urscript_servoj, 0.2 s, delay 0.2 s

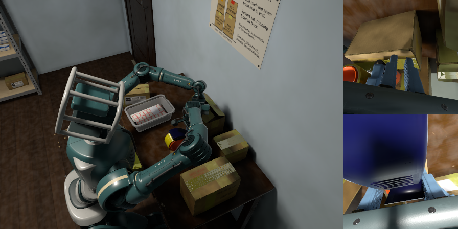R joints 124 10 -121 92 -55 68 68, 444 -13 898, 2 0 -100, 2 100 0, 58. L joints 102 24 -103 72 -44 78 101, 497 38 897, -29 -46 -84, 86 -51 -1, 13. Torso joints 262. Base. Camera 43 -683 1895, 28 63 -73, 91 -42 -2
servoj([2.1723, 0.1764, -2.1078, 1.6100, -0.9635, 1.1951, 1.1782]) # right
rq_move(121) # right
servoj([1.7751, 0.4164, -1.8054, 1.2539, -0.7757, 1.3672, 1.7595]) # left
rq_move(224) # left
set_torso([0.262])
set_base([0.000, 0.000, 0.0000])

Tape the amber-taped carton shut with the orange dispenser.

servoj([2.2416, 0.2033, -2.0935, 1.8285, -0.9770, 1.1237, 1.3268]) # right
rq_move(144) # right
servoj([1.7401, 0.3727, -1.8122, 1.2390, -0.7907, 1.3203, 1.7701]) # left
set_base([0.000, 0.000, 0.0001])
